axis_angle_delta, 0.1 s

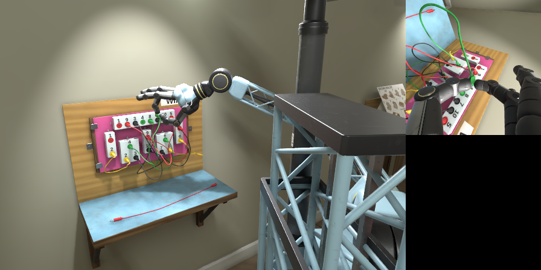R -486 614 1114, -87 13 -47, -49 -14 86, 4, tips 0 -16 159, 30 95 176, 0 11 160, -30 94 176. Base. Camera -307 -419 1342, -1 96 -29, 100 0 -1

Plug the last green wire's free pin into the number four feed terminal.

position: -1.5 1.4 -0.5; rotation: -0.19 0.94 0.28 9.7; gripper: 0.0; thumb: 0.0 1.7 -1.1; index: 0.0 0.1 0.0; middle: 0.0 -2.4 -1.6; ring: 0.0 0.1 0.0
base: 0.0 0.0 0.0
